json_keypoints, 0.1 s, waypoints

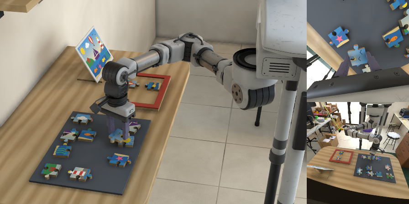R 658 15 65, 1 1 -100, 90 -43 0, 48. Base. Camera 312 1278 1030, 15 -83 -54, -99 -17 -2
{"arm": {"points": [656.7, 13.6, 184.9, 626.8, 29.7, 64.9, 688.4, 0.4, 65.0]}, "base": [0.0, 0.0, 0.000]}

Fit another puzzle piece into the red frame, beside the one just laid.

{"arm": {"points": [665.1, -74.4, 185.2, 639.0, -63.3, 65.0, 693.7, -83.4, 65.4]}, "base": [-0.1, -0.2, 0.001]}
